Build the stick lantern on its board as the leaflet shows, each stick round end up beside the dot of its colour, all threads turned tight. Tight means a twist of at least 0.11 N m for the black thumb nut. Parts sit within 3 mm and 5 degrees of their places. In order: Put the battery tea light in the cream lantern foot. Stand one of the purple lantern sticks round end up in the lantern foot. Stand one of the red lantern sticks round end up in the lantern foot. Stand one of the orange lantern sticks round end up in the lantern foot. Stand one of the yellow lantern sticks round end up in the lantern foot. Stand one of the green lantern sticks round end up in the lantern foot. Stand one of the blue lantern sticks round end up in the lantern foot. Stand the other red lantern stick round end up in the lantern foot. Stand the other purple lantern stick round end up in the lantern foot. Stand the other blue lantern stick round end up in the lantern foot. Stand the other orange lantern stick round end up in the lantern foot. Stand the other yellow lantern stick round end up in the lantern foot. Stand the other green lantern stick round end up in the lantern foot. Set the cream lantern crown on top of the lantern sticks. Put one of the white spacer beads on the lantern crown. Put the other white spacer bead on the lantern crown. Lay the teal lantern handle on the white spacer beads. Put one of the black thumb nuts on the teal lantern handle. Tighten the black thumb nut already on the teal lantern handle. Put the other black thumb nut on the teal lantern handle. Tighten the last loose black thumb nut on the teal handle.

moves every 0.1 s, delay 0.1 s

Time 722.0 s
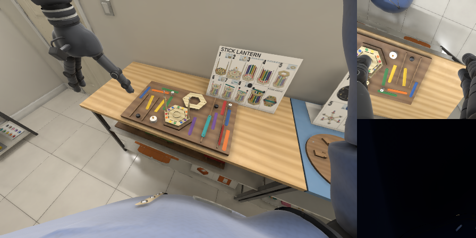C552 R432566339499600500401499512152t500408677i515590678m485590678e542458334 E506552

R499499499
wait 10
R500500499
Re500500503
hold
Re499498504
Re499497505
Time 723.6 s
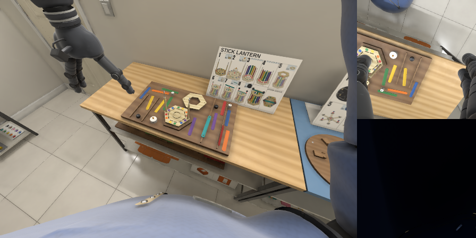C552 R433567339499600500401499512152t500408677i515590678m485590678e542459335 E506552

Re499496505
Re499497505
Re499496506
Re498495507
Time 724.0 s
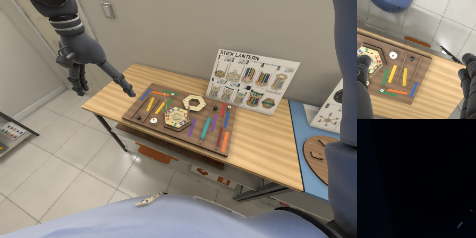C552 R433571339499600500401499512152t500408677i515590678m485590678e541461336 E506552

Re498494507
Re498494507
Re498494508
R500500498e498493508
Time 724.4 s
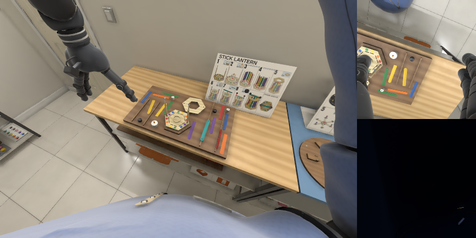C552 R433577339499600500401499512152t500408677i515590678m485590678e540464339 E506552

Re497493508
Re497493509
Re497492509
Re497492509
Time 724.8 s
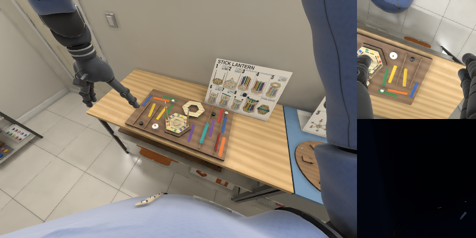C552 R433586338499600500401499512152t500408677i515590678m485590678e539469342 E506552

Re497492509
Re496492508
Re496492508
Re496493508
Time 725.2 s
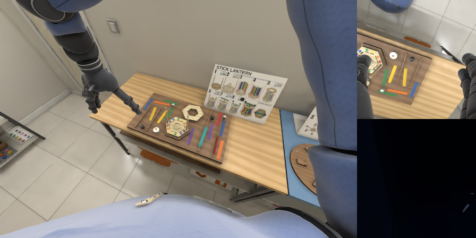C552 R433595338499600500401499512152t500408677i515590678m485590678e537474345 E506552

Re497493508
Re497493507
Re497493507
Re497493507
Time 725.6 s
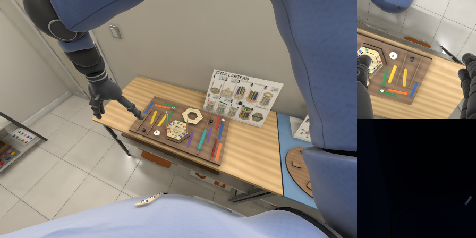C552 R432604338499600500401499512152t500408677i515590678m485590678e535479348 E506552

Re497493507
Re496493507
Re496493507
Re496493507
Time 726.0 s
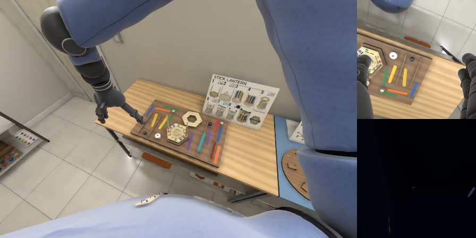C552 R432613338499600500401499512152t500408677i515590678m485590678e533485351 E506552

Re496493507
Re496493506
Re497493506
Re497494506
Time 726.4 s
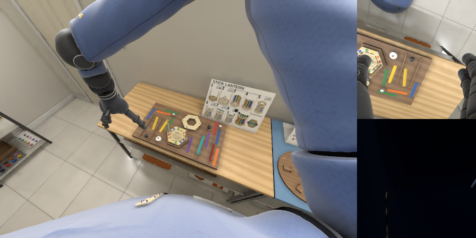C552 R432623338499600500401499512152t500408677i515590678m485590678e531490353 E506552

R500498499e496493505
Re496493505
R500498498e497494505
Re498496505
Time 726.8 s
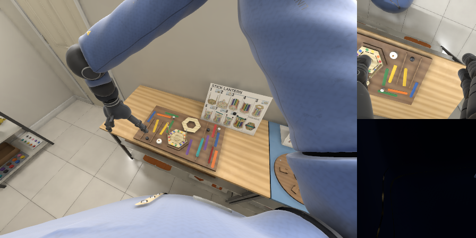C552 R432632338499600500401499512152t500408677i515590678m485590678e528496355 E506552

Re498496504
Re498497503
Re499497503
hold
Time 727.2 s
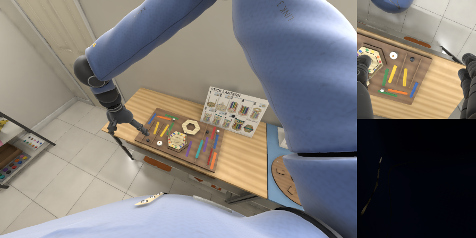C552 R432639338499600500401499512152t500408677i515590678m485590678e527501357 E506552

Re499498502
hold
Re500498502
hold
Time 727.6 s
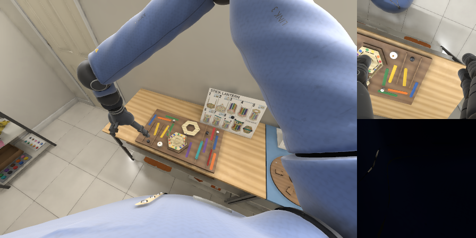C552 R433642338499600500401499512152t500408677i515590678m485590678e526503358 E506552

hold
hold
hold
hold
E497500
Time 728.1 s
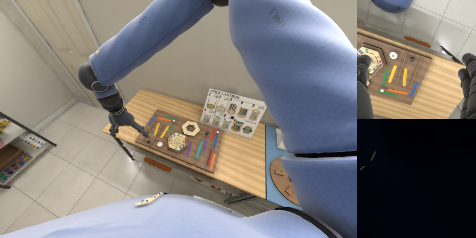C552 R433643338499600500401499512152t500408677i515590678m485590678e526503358 E506552

E479503
E449506
E421510
E410511
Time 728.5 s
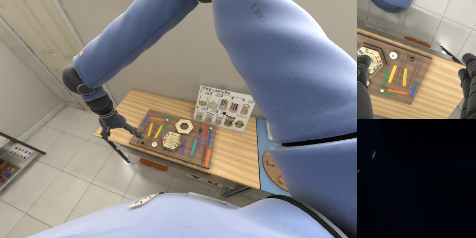C553 R420643330499600500400499500152t500408677i515590678m485590678e510503360 E499553

E421509
E449506
hold
hold
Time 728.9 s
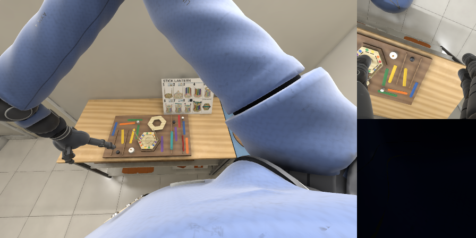C555 R394642302499600500405499469152t500408677i515590678m485590678e470502359 E481555

hold
hold
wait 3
B499504498
B498510495
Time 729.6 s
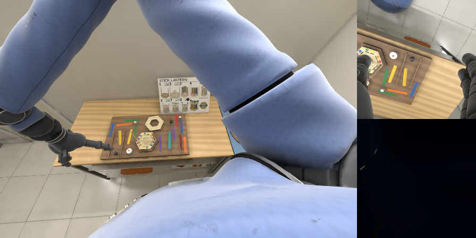C555 R392642300499600500406499467152t500408677i515590678m485590678e468502358 E480555

B498516492
B497522489
B495528485
B495533482
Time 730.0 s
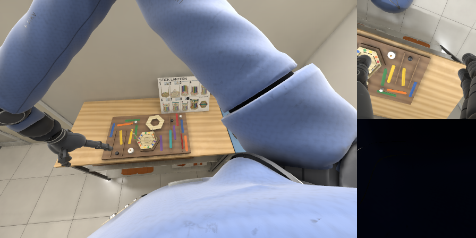C555 R392642299499600499406499467152t500408677i515590678m485590678e467502358 E480555

B494539479
B493544477
B493549475
B493553472
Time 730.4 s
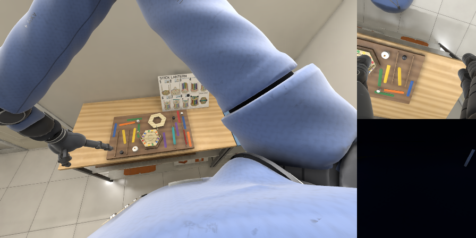C555 R392642300499600499406499467152t500408677i515590678m485590678e467502358 E480555

B492557470
B491560469
B491563468
B491566466
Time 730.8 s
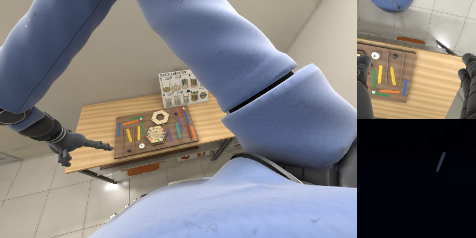C555 R392642300499600499406499467152t500408677i515590678m485590678e467502358 E480555

B490567465
B490567465
B491567465
B491567465
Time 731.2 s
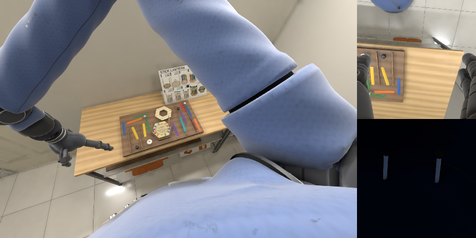C555 R392642300499600500406499467152t500408677i515590678m485590678e468502359 E480555

B491567466
B491565467
B491562467
B492559469
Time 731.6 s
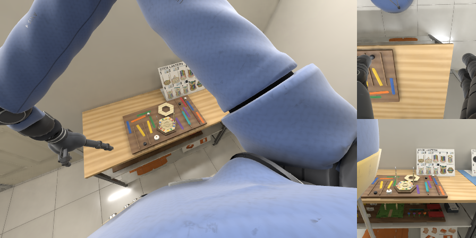C555 R392642300499600500406499467152t500408677i515590678m485590678e468502359 E480555

B492557471
B492552473
B493547475
B494544477
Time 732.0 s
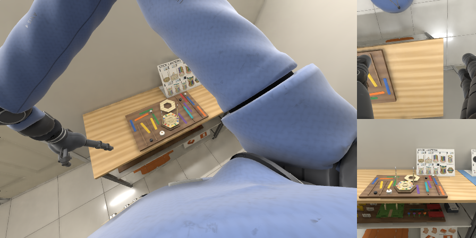C555 R393642300499600500406499467152t500408677i515590678m485590678e468502359 E480555

B494538480
B495532483
B496527486
B497521490
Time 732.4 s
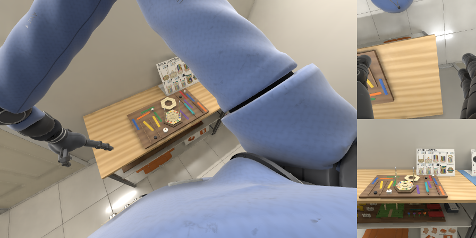C555 R393642300499600500406499467152t500408677i515590678m485590678e468502359 E480555

B498514493
B499507496
hold
hold
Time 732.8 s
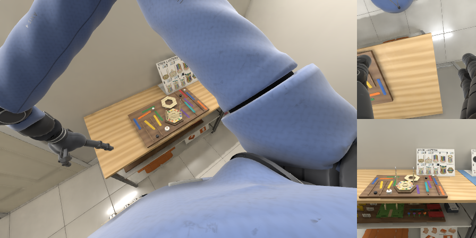C555 R393642300499600500406499467152t500408677i515590678m485590678e469502359 E480555

hold
hold
hold
R500495499t500507500i500493500m500493500
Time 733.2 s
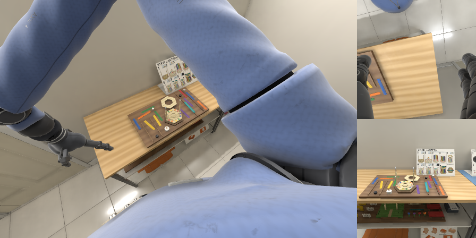C555 R392642300499600499406499467152t500408677i515590678m485590678e467502358 E480555

R501492500t500512500i500488500m500488500
R506494504t500511500i500489500m500489500
R513499510500501500500t500509499i500490499m500490499
R519505516500503500500t500507499i500489499m500489499
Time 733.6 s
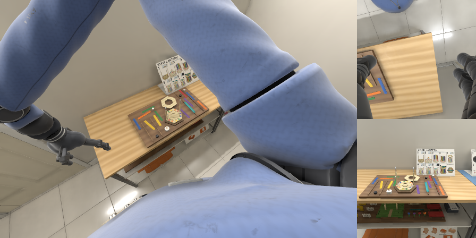C555 R394640301499600500406499467138t500419677i515579679m485579679e469501359 E480555

R524510520500505500500t500506500i500489500m500489500e521506518
R526513522500507500500t500506500i500488500m500488500e523507519
R526514523500508500500t500507500i500487500m500487500e525509520
R526514522500509499500t500508500i500488500m500488500
